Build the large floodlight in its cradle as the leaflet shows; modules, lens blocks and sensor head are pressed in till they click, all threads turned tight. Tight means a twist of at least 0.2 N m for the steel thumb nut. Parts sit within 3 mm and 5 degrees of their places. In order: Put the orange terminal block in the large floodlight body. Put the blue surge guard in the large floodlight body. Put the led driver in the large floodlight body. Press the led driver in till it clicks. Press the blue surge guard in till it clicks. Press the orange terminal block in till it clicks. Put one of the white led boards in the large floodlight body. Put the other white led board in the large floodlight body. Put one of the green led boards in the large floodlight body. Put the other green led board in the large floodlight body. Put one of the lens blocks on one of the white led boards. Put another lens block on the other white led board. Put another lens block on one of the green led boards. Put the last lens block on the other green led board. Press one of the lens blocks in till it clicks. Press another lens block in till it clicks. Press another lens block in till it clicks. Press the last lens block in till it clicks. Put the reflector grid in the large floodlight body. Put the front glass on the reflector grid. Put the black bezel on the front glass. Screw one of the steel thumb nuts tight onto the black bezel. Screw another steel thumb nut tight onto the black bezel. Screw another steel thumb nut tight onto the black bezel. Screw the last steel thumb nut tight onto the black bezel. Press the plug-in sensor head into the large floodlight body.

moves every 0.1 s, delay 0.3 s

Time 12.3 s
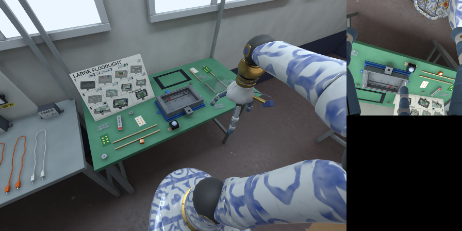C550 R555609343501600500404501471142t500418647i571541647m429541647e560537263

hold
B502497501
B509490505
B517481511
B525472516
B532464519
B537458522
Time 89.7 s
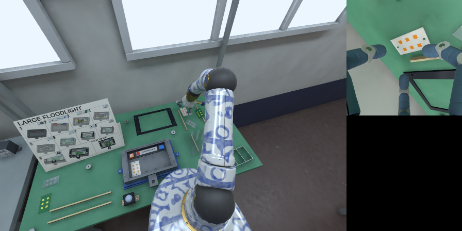C550 R520688423487593535434518427060t500462639i533519640m467519640e536572344

R499511499
hold
hold
hold
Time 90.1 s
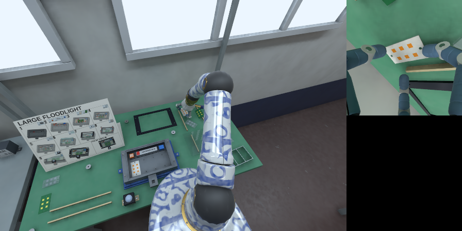C550 R519695423487593535434518427060t500462639i533519640m467519640e536577346

Ri501501501
Ri502501501
R500501502
R499501506
R497501508
R497501509
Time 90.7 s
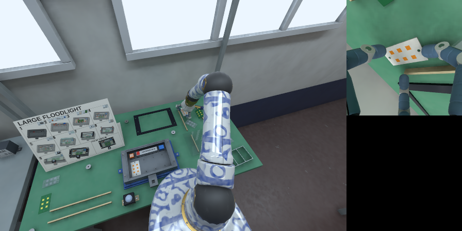C550 R519696423487593535434518427059t500462639i532518639m467519640e536578347

R497501509
R497501509
R497501509
R497501509
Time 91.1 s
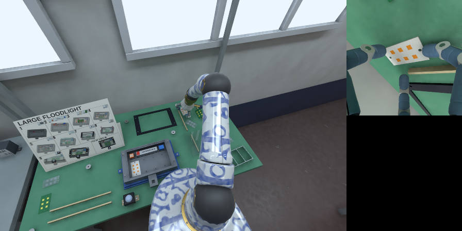C550 R518696425487593535434518427060t500462639i533519639m467519640e535580348

R498501507
R499501503
hold
hold
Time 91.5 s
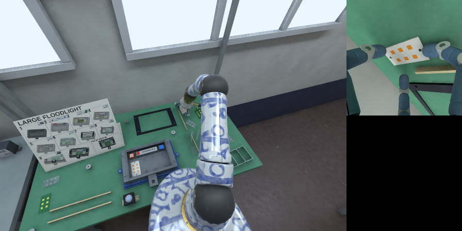C550 R517696429487593535434518427060t500462639i533519639m467519640e534582349

R501499499501501500500
R501497497
R501490497501500500500i501501501
R501482498
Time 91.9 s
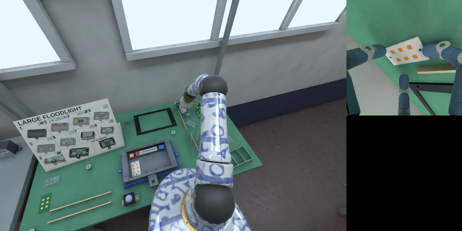C550 R517696430488593535434518428060t500462639i533519639m467519640e534583349

R500476499i499500500
R500475500
R500483500i499499499
hold
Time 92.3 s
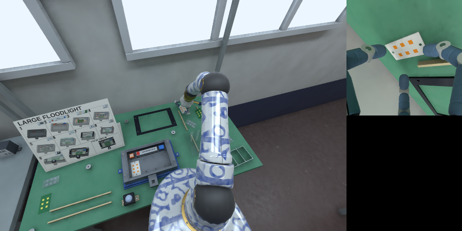C550 R517691429488592536433519428061t500462639i534520640m467519640e534579347

hold
hold
R500500501499505502500t500499502i501501501m499501501
R500500501498511504500
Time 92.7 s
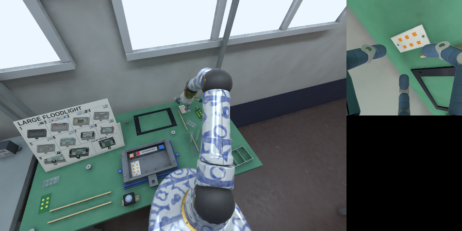C550 R517685429488592536433519428060t500462639i533519640m467519640e534574345

R500501501496519506500
R501501502495525508500
R500501502494531510500
R500501502493536511500
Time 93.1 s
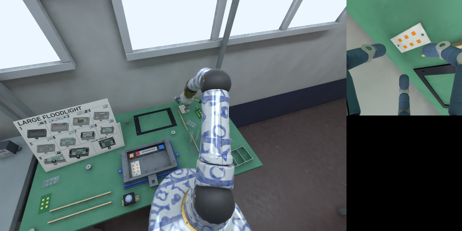C550 R517685429488593535425515436062t500461641i534520640m466519641e533575345

R500501501492538512500
R500501502493539511500
R501500502493539510500
R500500502493539510500e482508503
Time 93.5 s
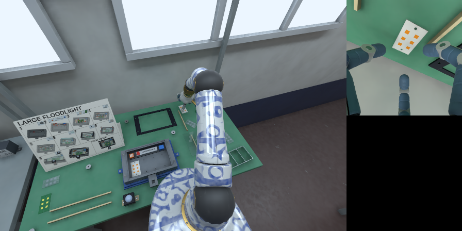C550 R518686429490595531402496479062t500461641i534520640m466520641e528576346

R500501501494539510500
R500501501494539509500
R500500502494539508500
R500501502494540508500
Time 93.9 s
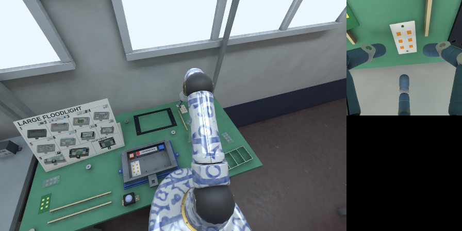C550 R518687430492597525410482539062t500461641i534520640m466520641e521579347

R500501501494540507500
R500501501494540507500
R499500502495540506500
R500501502495541506500
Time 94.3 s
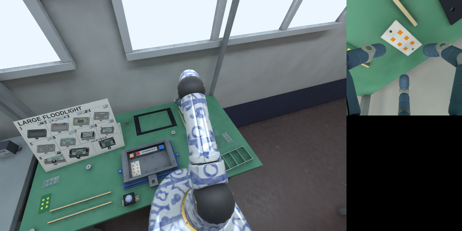C550 R518687431494598520451480585062t500461641i534520640m466520641e515583348

R500501502495541505500
R501501502496540504500
R500501501496540504500
R500501501496540504500
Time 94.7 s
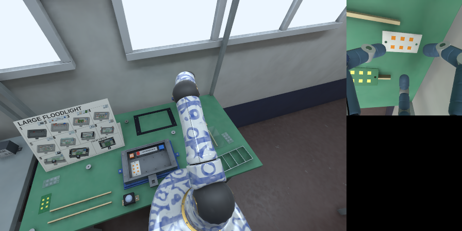C550 R518688431496599514511487599062t500461641i534520640m466520641e511589350

R500502502496539503500
R500502502497535502500e495517503
R501501501497530501500
R500501501498525501500
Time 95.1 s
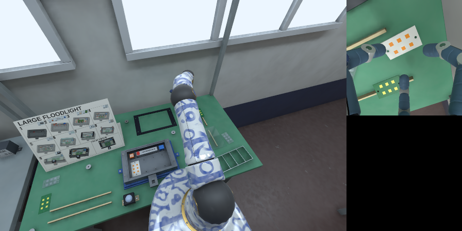C550 R519688432498600509566495575062t500461641i534520640m466520641e509595351

R500501501499518501500
R500500501499512500500
R500500500499507500500
hold
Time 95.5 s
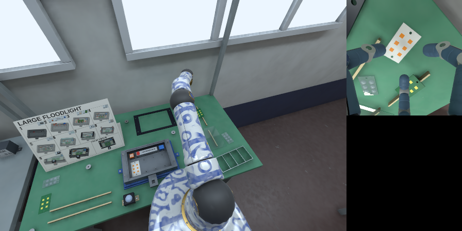C550 R519689432500600505591498541062t500461641i534520640m466520641e508601352

hold
R501507500
R502515500
R503521501500500501500
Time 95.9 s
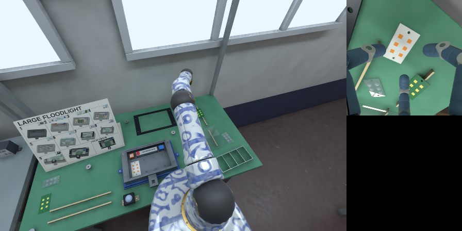C550 R519689432500600504594499533062t500461641i534520640m466520641e509603352

R503522501
R502517500
R500512499
R500506500
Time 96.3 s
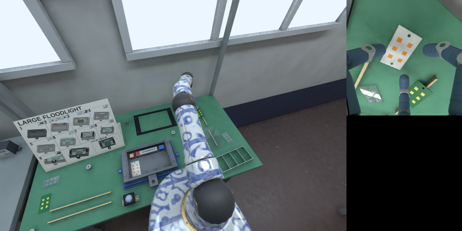C550 R520696432499600504594500533062t500461641i534520640m466520641e510607353

R500503500500500501500
hold
R500503500
Rt500502498i497498497m503498497
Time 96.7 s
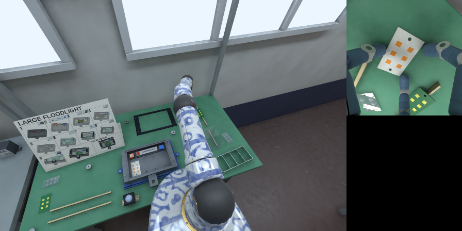C550 R520700433499600504594500533062t500461641i534520640m466520640e511610354

R500505500i497498499m503498499
R500505501t500506498i494496499m507496499
R501504501t500505498i495497499m506496499
hold
hold
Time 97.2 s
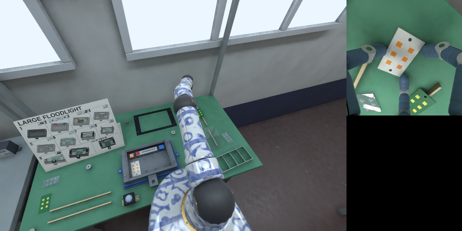C550 R520700432498600503594501533058t500463639i532518639m468519638e512610354

Rt500502499
Ri499500499m503498499
R500504500
R500505500t500504498i499499498
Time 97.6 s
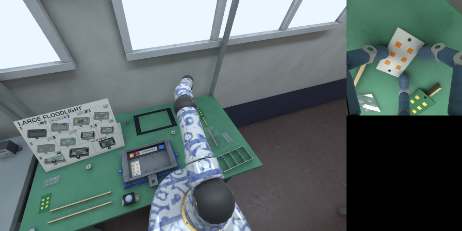C550 R520700433498600504594500533050t500466638i527516638m471517637e512611354

R500505501i499499498m504497498
hold
R500504501
hold
